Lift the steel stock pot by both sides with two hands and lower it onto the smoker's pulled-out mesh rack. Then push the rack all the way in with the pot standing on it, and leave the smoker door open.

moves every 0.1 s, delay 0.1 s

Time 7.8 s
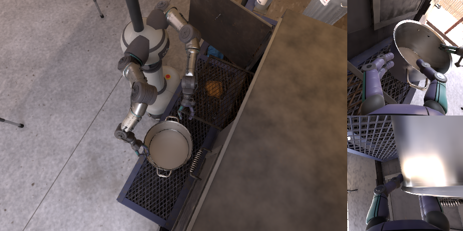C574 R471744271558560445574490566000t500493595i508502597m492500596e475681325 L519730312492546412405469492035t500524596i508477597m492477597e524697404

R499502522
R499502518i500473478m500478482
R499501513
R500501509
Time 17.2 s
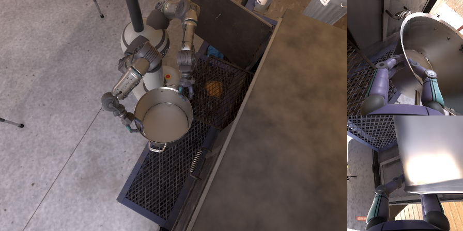C574 R470698290556567451573488567000t500497594i508505597m492504596e480662354 L518697323502550413405473482000t500507595i508496596m492496596e518672416

hold
hold
hold
R501498501 L501497504499501501500
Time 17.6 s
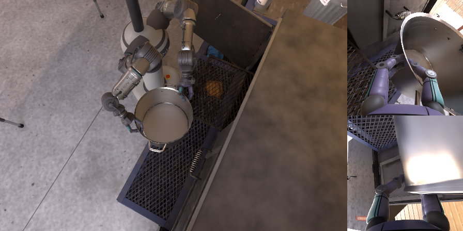C574 R470698290556567451573488567000t500497594i508505597m492504596e480662354 L518697323502550413405472482000t500506595i508496596m492496596e517671416

R504498502500499500500 L503497506
R508498504i500471476m500471477 L506497508499500501500
R511498506500498500500 L509498511499499501500
R517499508500496500500 L513499516499497501500
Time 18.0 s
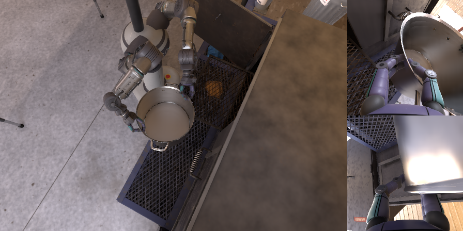C574 R473698291557567452572488569000t500497594i508505597m492504597e482662356 L520697326503550413406472480000t500507595i508496596m492496596e518669419

R524499509500494500500 L516498520499495501500
R531499510500492500500 L520498526500493501500
R537498512500490500500 L523498530500491501500
R539497514499489500500 L524497531499491501500
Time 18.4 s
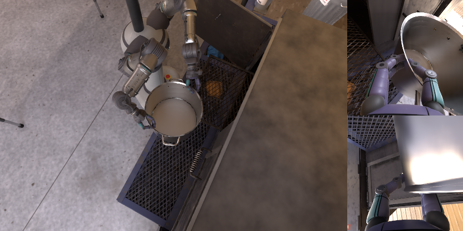C574 R486698295562567459563488577000t500497594i508505597m492504597e487664361 L529698336514550415409472469000t500507595i508496596m492496596e516663426

R540496515499489500500 L524496531499491501500
R540496516500490500500 L524495531499492500500
R538496517501492500500 L524495531499493500500
R534497518500493499500e488489521 L522496529499494501500
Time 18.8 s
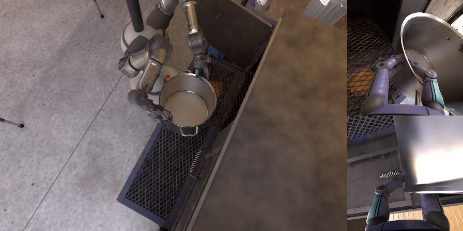C574 R502698301567567468552488585000t500497594i508505597m492504597e491667367 L539697347525550417414472457000t500507595i508496596m492496596e514659433

R531498518500493499500e473478520 L520497528499495501500
R531497519499493500500e476483515 L520498529499495500500
R534499520499493501500t500526477i500470476m500471476e485490511 L522501530499494501500
R537502520500492500500e490493506 L523502530499493501500
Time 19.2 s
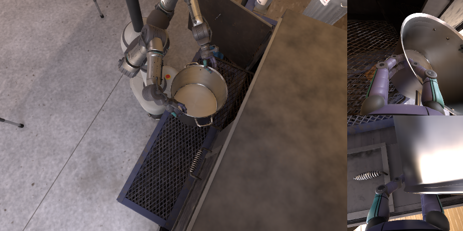C574 R519698311570567477541488590000t500497594i508505597m492504597e483661376 L550697361535550421420472447000t500507595i508496596m492496596e513656443

R538504518500492500500e493495499 L523503528499493500500
R539505515499492500500e495497492 L524505525499493500500
R541505511499491499500e497498484 L524506521499493500500
R539505506500491499500e501500478 L521505515499493501500
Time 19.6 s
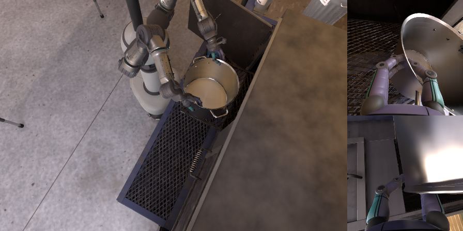C574 R537701318573567486529488595000t500497594i508505597m492504597e481660372 L561700371545550426427472437000t500507595i508496596m492496596e513656445

R534504502500492500500e508505478 L518504510499493501500
R527505498500493500500 L514505505499494500500
R520506496500495500500 L509507501499496500500
R512507495499497500500 L504507499499498500500
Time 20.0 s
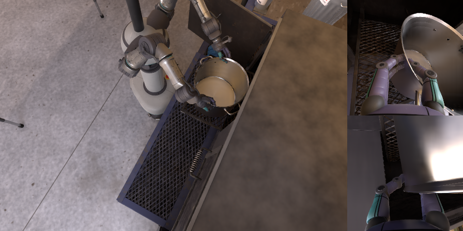C574 R549704318574567494519488597000t500497594i508504597m492504597e484662366 L568703374552550431434472430000t500507595i508496596m492496596e513656442

R505506497 L501506500
R501504498 L499504500
R499502499500500499500 L498502501
R499502499 L498502500
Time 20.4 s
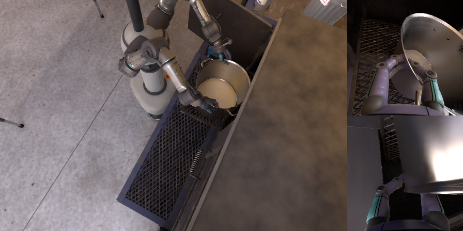C574 R551706317574567495517489598000t500497594i508504597m492504597e487664363 L569706374554549432436472429000t500507595i508496596m492496596e512657438

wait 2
Rt500520486i500477485m500478485 L499503500t500476483i500519488m500519488
R499501499t500506497i500492497m500493497 Lt500492496i500506497m500506497
R500500499t500499500i500500501m500500501 L499502500t500501500i500499500m500499500
R500500499i500501500m500501500 L499501500
R500500499t500500499 L499500500i500499500m500499500
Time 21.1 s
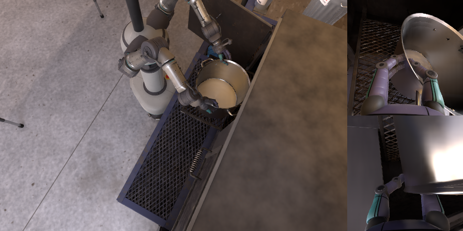C574 R551706317575566495517488598000t500496595i508506598m492506597e487664363 L569706374554549431435472429001t500509596i508496596m492495596e512657438

R500499499t500499500i500500499m500500499 Lt500500499i500499500m500499500
R500498500t500497500i500502499m500502499 L499499500t500502499i500496500m500496500
R499497500t500492501i500507499m500507499 L499498500t500507499i500490500m500491500
R499496500t500488501i500511499m500511499 L500497500t500512500i500487501m500488501
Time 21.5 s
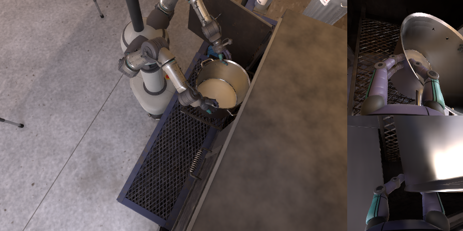C574 R551706317574567495517488598004t500493595i508508597m492508597e487664363 L569705374553549431435472430007t500511595i508493596m492493596e513657439

R500497500t500486501i500512500m500512500 L500496500t500512501i500488501m500488501
R500498500i500509500 Lt500507501
hold
Li500498500
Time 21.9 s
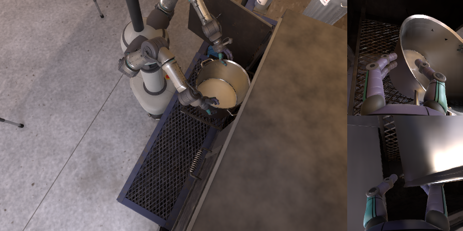C574 R551705317574567495517488598029t500479596i508520597m492520597e487664363 L569704374553549431435471430030t500522596i508480597m492480597e513657440

hold
R500499500 L500499500t500499500m500499500
R500495500e500495500 L500495500e498495498
R500487500e500487500 L500487500e498487498
R500479500e500481500 L499479500e499481500
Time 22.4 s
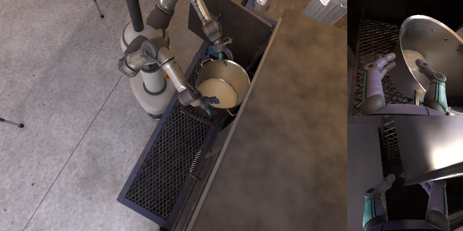C574 R551704317574567495517488598032t500478596i508521597m492521597e487663363 L569703374553549431435472430031t500522596i508479597m492479597e513656440

R500475500e499479501 L499475500e501479503
R500475501e499479501 L500475500e501479503
R500478501e500479500 L500478500e500480501
R500480500e500480500 L500480500e500480500
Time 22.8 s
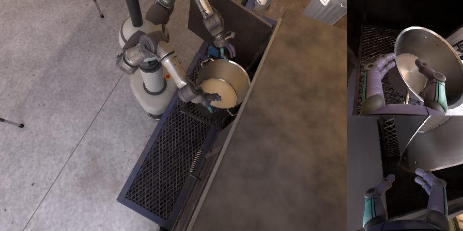C574 R551692317574567495517488598032t500478596i508522597m492521597e486652363 L569692373553549431435472430031t500522596i508479597m492479597e513645440

R499483500e500480499 L500483500e500480498
R499489500e501484499 L500490501e499484495
R500496500e501493499 Le499493496
hold
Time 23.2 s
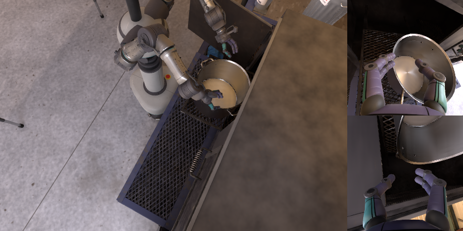C574 R551686317574567495517488598032t500478596i508522597m492521597e486646363 L569686374553549431435472430031t500522596i508479597m492479597e513639439

hold
hold
hold
R492499502500502501500t500503500i500496500m500497500
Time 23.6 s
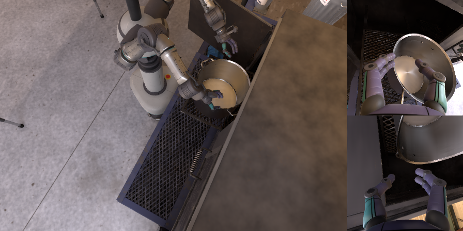C574 R551687317574567495517488598032t500478596i508522597m492521597e486646363 L569686374553549431435472430031t500522596i508479597m492479597e513639439

R483498504501504501500t500505500i500495500m500495500
R470502508503510503500i500495500
R461508510505516506500t500505500i500495500m500495500e480486523
R461514511507519510500t500505500i500495500m500495500e481488520
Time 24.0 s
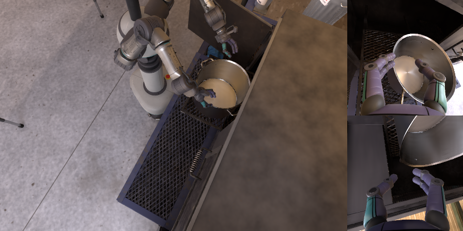C574 R541688319571570489529486595023t500482596i508517597m492517597e483643368 L569686374553549431435472430031t500522596i508479597m492479597e513639439

R466520510509520512500t500505500i500495500m500495500e490495517
R472525508509521514500t500505500i500495500m500495500e498500514
R475527508509521515500t500505500i500495500m500495500e502502510
R477530510507521514500t500505500i500495500m500495500e505503510
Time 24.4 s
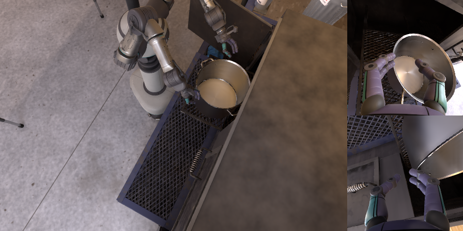C574 R527697323551583479559483579012t500488596i508511597m492511597e478640375 L569686374553549431435472430031t500522596i508479597m492479597e513639439

R480533513504521511500t500505500i500494500m500495500e507505511
R485536519500520506500t500505500i500494500m500495500e504505513
R491538525495518501500t500505500i500494500m500495500e501503511
R498536531491514494500i500497500e499500504
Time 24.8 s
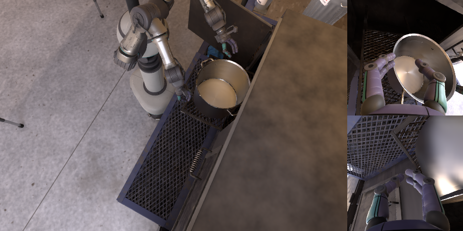C574 R518715332531589467584491554000t500495596i508504597m492505597e480642381 L569686374553549431435472430031t500522596i508479597m492479597e513639439

R502534535488511490500t500510495i500492496m500492496e501497486
R503531537488509489500t500521485i500482489m500483490e510502470
R505528538488507488500t500525479i500478485m500479486e524513474
R504528540489507488500t500515489i500486492m500487492e535526491
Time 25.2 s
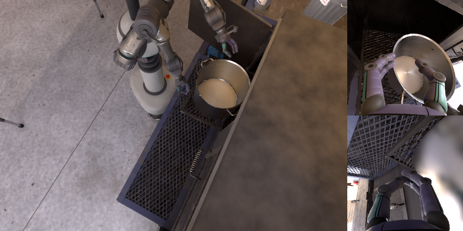C574 R519727345537578450589486544000t500503592i508498594m492498594e482642375 L568686374553549431435472430031t500522596i508479597m492479597e513638439

R501530542491506489500t500501500i500499500m500499500e540536505 L500499500
R496529540494505492500t500491507i500508505m500507505e536538510
R493526535497504495500t500490507i500508505m500507505e529538508
R493523528498503497500t500489507i500508504m500507504e523536501
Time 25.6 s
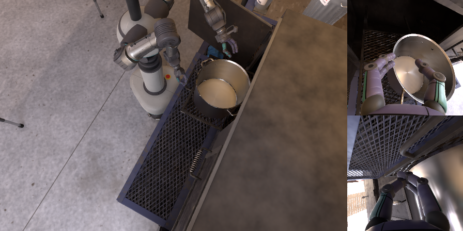C574 R518742364542566438590478538000t500507590i508495593m492495593e500660376 L569686374553549431435472430031t500522596i508479597m492479597e513638439

R495520521499502498500i500507503e519534494
R499515512e512526495
R503511505e507517496
R507506500e504510493
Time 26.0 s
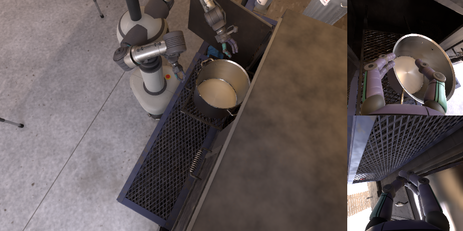C574 R517748370542564436590477536000t500506592i508496594m492496594e506670374 L569686374553549431435472430031t500522596i508479597m492479597e513639439

R509502496e502505490
R509500495e501502489
R510499495499499500500m500505502e501503489
R513499494499497500500e501504486
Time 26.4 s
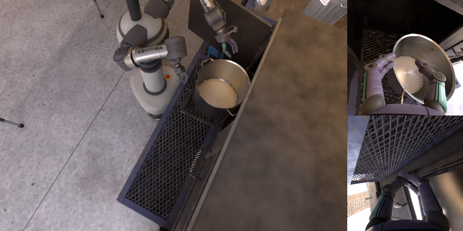C574 R521749369542564436590477537000t500505592i508496594m492497594e507673369 L568686374553549431435472430031t500522596i508479597m492479597e513638439

R518500490499495499500e500504483
R524501487497492499500e500507478
R530501485496490499500e499506479
R535501482496488499500e498502485
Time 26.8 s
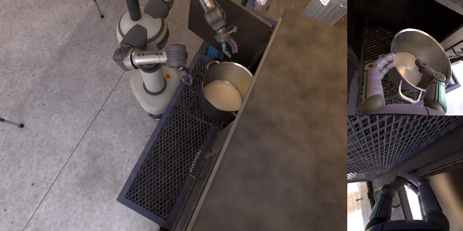C574 R531749364550561439585478547000t500505592i508496594m492497594e507676361 L568686374553549431435472430031t500522596i508479597m492479597e513639439

R539501481495487499500e498500489
R543501479494486499500
R544502479494485499500
R544502478493485498500m500506502
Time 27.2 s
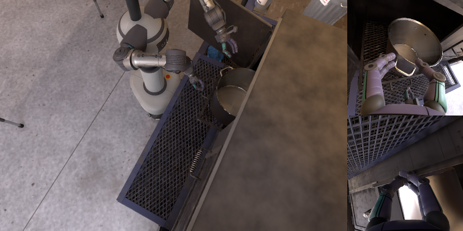C574 R546749357561556444575481563000t500505592i508497594m492497594e507676358 L568686374553549431435472430031t500522596i508479597m492479597e513639439

R544501478493486498500i500506503
R545501478492486498500
R544501478492486498500m500505503
R541501480492487498500i500505502
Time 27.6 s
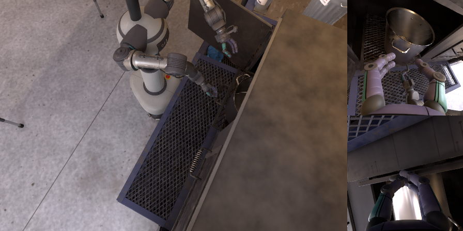C574 R567750347575547454558487581000t500506591i508497595m492496593e507682355 L568686374553549431435472430031t500522596i508479597m492479597e513639439

R538501481492488498500i500504502
R534501483493489498500
R529501486495491498500t500492504
R522500489496494499500
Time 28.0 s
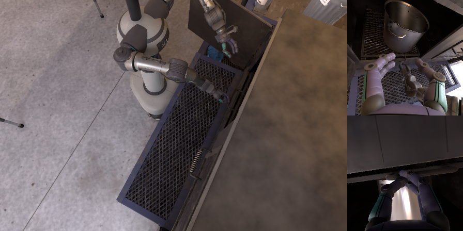C574 R580750340582541461545494589000t500505592i508497595m492495593e508689354 L568686374553549431435472430031t500522596i508479597m492479597e513639439

R517500492498497499500t500493504
R513501494
R511501495
R509501497
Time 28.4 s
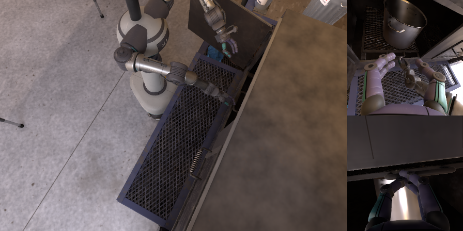C574 R587749337584539463542496591000t500505592i508497595m492495593e508697355 L568686374553549431435472430031t500522596i508479597m492479597e513639439

R507501497
R506501498
R506501498
hold
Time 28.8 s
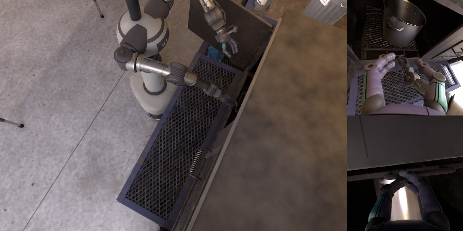C574 R589749336585539463542496591000t500506591i508497595m492495593e508700356 L568686374553549431435472430031t500522596i508479597m492479597e513639439

hold
hold
R498501501t500492505i500506502m500508504
R491500505t500486505i500512502m500514504
R479496511t500479504i500520502m500521503
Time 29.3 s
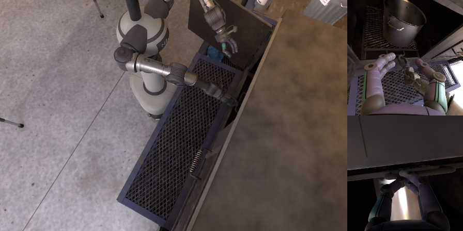C574 R588750336585539463541496591000t500505592i508497595m492496594e508697355 L569686374553549431435472430031t500522596i508479597m492479597e513639439

R470489515500500500500t500476503i500523502m500523502
R466486518t500478504
R467485517i500511501
R470485515t500495501
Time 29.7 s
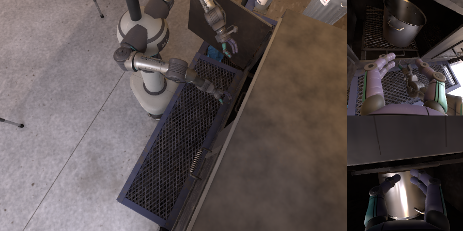C574 R577746342584539463541496591020t500484595i508516597m492516597e507685353 L569686374553549431435471430031t500522596i508479597m492479597e513639439

R475487513
R483491509
R489494505t500499500
L500500500
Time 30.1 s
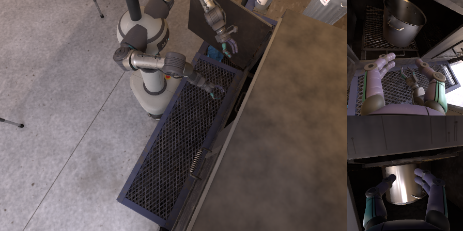C574 R566740348585539463541496591029t500479596i508520597m492520597e505675353 L568686374553549431435472430031t500522596i508479597m492479597e513639439

R499499501
hold
hold
R500500500
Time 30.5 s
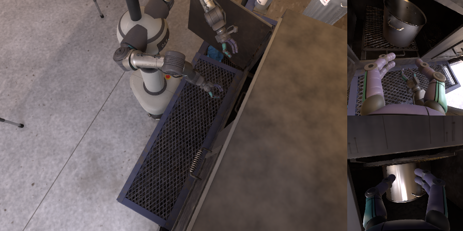C574 R565740348584539463541496591030t500479596i508520597m492520597e505674354 L569686374553549431435472430031t500522596i508479597m492479597e513639439

hold
hold
hold
hold
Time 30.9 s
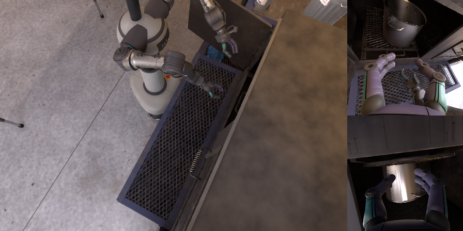C574 R565740348584539463541496591030t500479596i508520597m492520597e505674354 L569686374553549431435472430031t500522596i508479597m492479597e513639439

hold
hold
hold
hold
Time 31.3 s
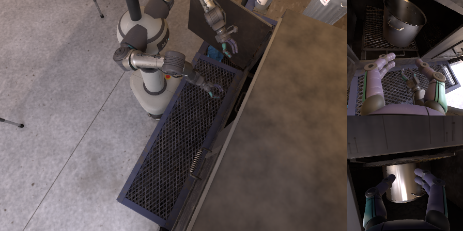C574 R565740348584539463541496591030t500479596i508520597m492520597e505674354 L569686374553549431435472430031t500522596i508479597m492479597e513639439

done
